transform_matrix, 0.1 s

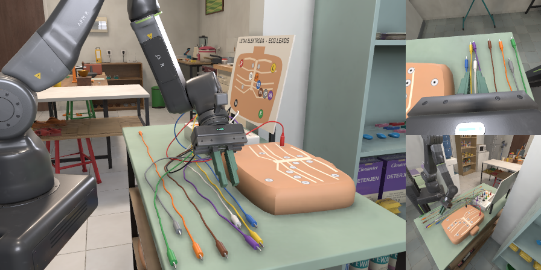R 100 -439 69, -63 -27 -73, -40 92 1, 14. Camera -551 -450 342, 96 9 -26, 10 -100 0
matrix: -0.667 -0.400 -0.629 0.100 -0.296 0.917 -0.269 -0.439 0.684 0.007 -0.730 0.069; gripper: 0.014

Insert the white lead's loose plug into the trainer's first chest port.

matrix: -0.649 -0.403 -0.645 0.100 -0.284 0.915 -0.286 -0.438 0.706 -0.002 -0.708 0.060
